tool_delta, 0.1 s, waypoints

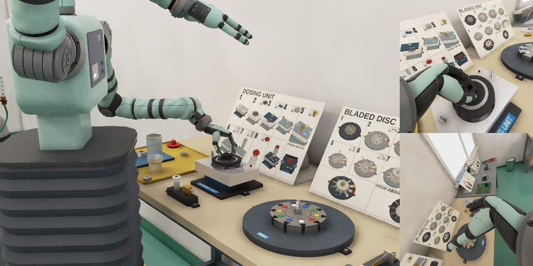R 72 64 1067, 61 43 67, 58 33 -74, 81, tips 13 -10 103, 18 89 104, 3 90 105. L 79 497 1485, 16 85 -49, -95 0 -32, 21, tips 13 -22 104, 20 -56 105, 6 -56 105. Base. Camera 610, -1 27 96, 100 2 0

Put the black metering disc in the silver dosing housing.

R500499500500500500500 L498500503500500500486t502481494i498510497m500508497 B500500500
